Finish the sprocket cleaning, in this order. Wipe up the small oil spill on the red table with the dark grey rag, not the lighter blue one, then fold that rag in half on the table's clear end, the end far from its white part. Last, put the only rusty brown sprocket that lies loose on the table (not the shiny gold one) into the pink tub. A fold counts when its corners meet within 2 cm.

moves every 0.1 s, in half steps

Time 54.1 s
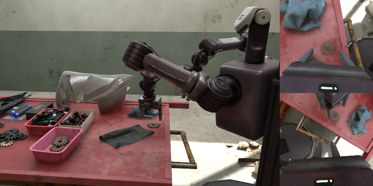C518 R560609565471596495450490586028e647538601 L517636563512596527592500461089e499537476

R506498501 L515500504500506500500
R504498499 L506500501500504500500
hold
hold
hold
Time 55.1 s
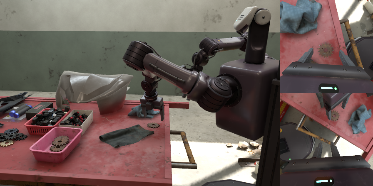C518 R560609566471596495450490586028e647538601 L519636563513596526590500457089e499537477

hold
L500516500500500500493
L498532500
R500500498 L498534500e492524513
L500528498
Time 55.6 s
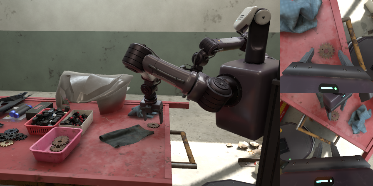C518 R560609566471596495450490586028e647538601 L518641564513596526590499457082e498540479

L500524498
L500522500
L502512500
hold
hold
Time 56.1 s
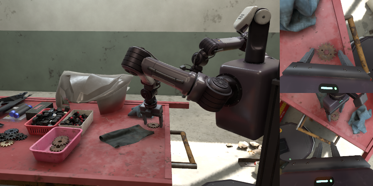C518 R560609566471596495450490586028e647538601 L518646563513596526590500457082e498543480

hold
hold
hold
hold
L498500498
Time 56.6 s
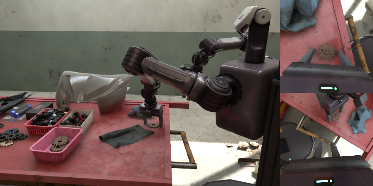C518 R560609566471596495450490586028e647538601 L518646563513596526590500457082e498542480

hold
hold
L502498500
hold
L502498500500500500473
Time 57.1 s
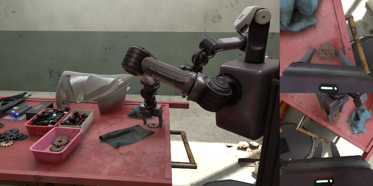C518 R560609566471596495450490586028e647538601 L518646563513596526590500457082e498543480

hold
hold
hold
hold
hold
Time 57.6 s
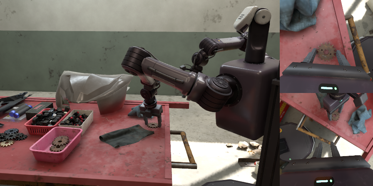C518 R560609566471596495450490586028e647538601 L518646563513596526590500457068e498543480

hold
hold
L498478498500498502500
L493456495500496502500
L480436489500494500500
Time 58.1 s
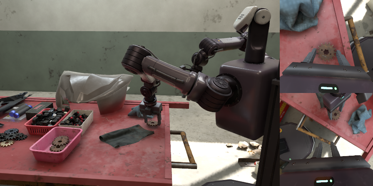C518 R560609566471596494450490586028e647538601 L517642563512596527591500459069e498540478

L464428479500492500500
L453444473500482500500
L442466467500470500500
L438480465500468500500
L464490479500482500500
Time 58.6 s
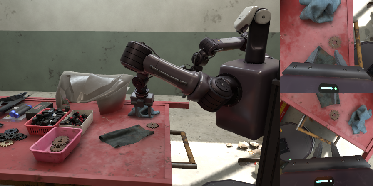C518 R560609565471596495450490586028e647538601 L503629556506596529598500478055e498536464

hold
hold
L513504504500504500527
L524510510498510500500
L535518517496516503500
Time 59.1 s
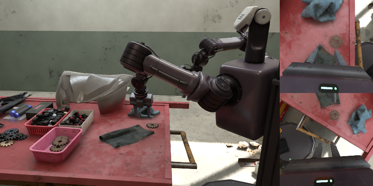C518 R560609565471596495450490586028e647538601 L504630556507596528597500476061e498536466

L544524523496520503500
L548526525496522501500
L546524523496522501500
L537520516496516503500
L526514512498512502500e498520529
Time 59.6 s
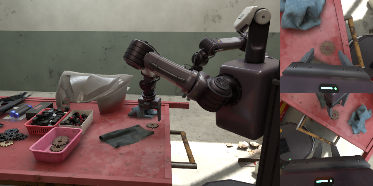C518 R560609566471596495450490586028e647538601 L516637562510597522591500459082e500536479

L513506506
hold
L502498500500500500500
hold
L502500498
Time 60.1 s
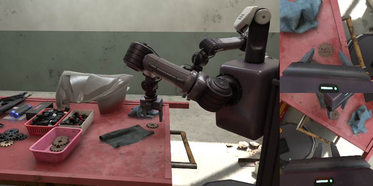C518 R560609565471596495450490586028e647538601 L518638563510597522590500456082e499538480

L497512496498494500500
L495526497498490500500e494522511
L497530496498490500500e491528509
L499526496498494500500e496522511
L500524498e495520509
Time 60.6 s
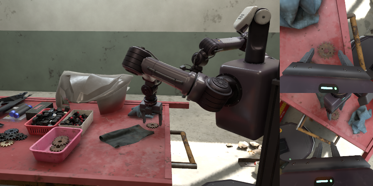C518 R560609566471596495450490586028e647538601 L517644562509597521592500462082e498543482

L500520500
L500512500
hold
L502504500500500500500
hold
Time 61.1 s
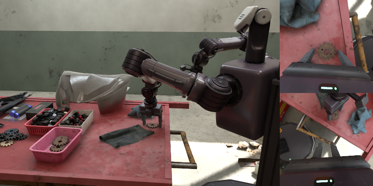C518 R560609565471596495450490586028e647538601 L517647563508597521593500462081e498545482

L502504498500500500464
L502502500
hold
L502500500
hold
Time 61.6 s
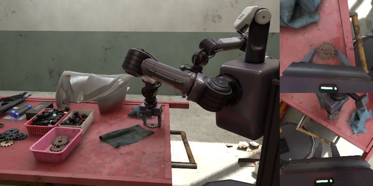C518 R560609566471596495450490586028e647538601 L517647563508597521593500462069e498545482

hold
hold
hold
hold
hold
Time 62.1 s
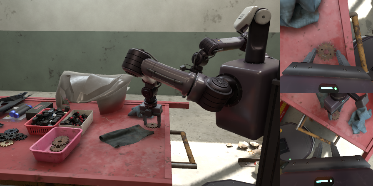C518 R560609566471596495450490586028e647538601 L517647563508597521593500462068e498545482

L502488498
L502476498
L498456498500498500500
L493444495500496500500
L480446487500492500500
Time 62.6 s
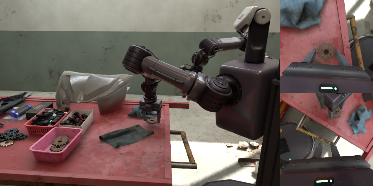C518 R560609566471596495450490586028e647538601 L516638562508597521593500463068e498541479

L464454479500486500500
L444464468500478500500
L431472458500470500500
L422474456500466500500e490508447
L418474454500466502500
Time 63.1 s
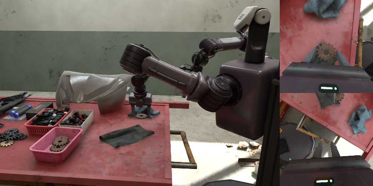C518 R560609565471596495450490586028e647538601 L499629553503597522599500486068e497539466

L418476454500466502500
L420474454500466500500
L420474454500468500500
L418476454498468500500
L418478452498466500500
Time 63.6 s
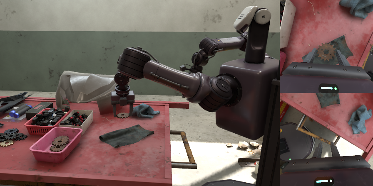C518 R560609565471596495450490586028e647538601 L476623540496597522598500518068e496540454

L418482452500466502500e499512478
L417490450500466502500e499506484
L417496450500466500500e502496498
L415498451500466502500
L415500449500466502500
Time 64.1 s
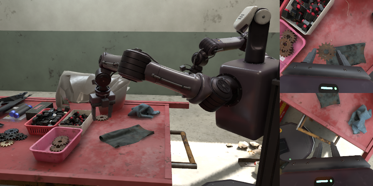C518 R560609565471596495450490586028e647538601 L452621527489597520587500549068e497541449

L417500448500466500500
L417498448498466500500
L415498449498466502500
L417500450500468502500
L426500453500468502500
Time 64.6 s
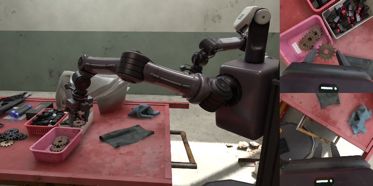C518 R560609565471596495450490586028e647538601 L428622512484598515566500575068e495543453

L433504460500468502500
L440516469500478502500
L450530476498488500500
L463536486500492500500
L479532495500496502500e496518527
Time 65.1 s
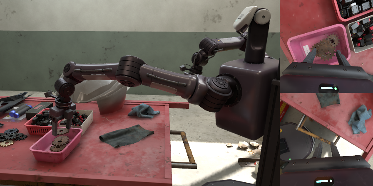C518 R560609565471596495450490586028e647538601 L412628504481598511551500586068e493549464

L490520498500498502500e499506520
L496508499
hold
hold
hold
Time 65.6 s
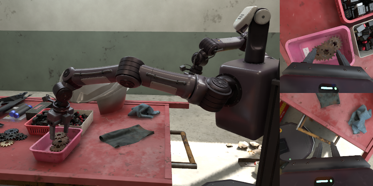C518 R560609565471596495450490586028e647538601 L410632504481597511550500586068e493550465

hold
hold
L504496499
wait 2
L504510499
L506524501
L506530501e499508504
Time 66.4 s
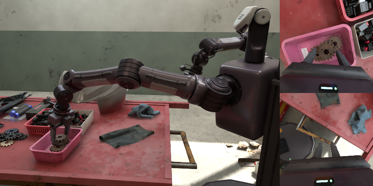C518 R560609565471596495450490586028e647538601 L410636504481597511550500586068e493551465

L504526499e500504510
L504512499e499504508
Le499504506
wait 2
L502498500500500500516
hold
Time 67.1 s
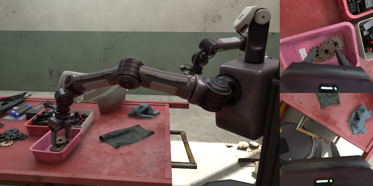C518 R560609565471596495450490586028e647538601 L410639504481598511550500586068e493551465

hold
hold
hold
hold
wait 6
L504488499
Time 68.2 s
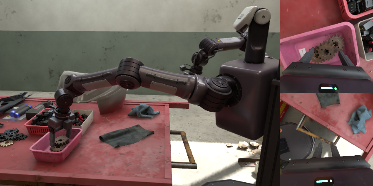C518 R560609565471596495450490586028e647538601 L410639504481598511550500586084e493551466

L504470499
L510448496
L517426495
L531416491
L549420488
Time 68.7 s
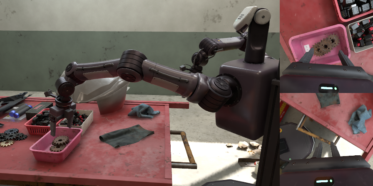C518 R560609565471596495450490586028e647538601 L414624503481597511550500586084e495542461

L551436488
L541456492
L526474496
hold
hold
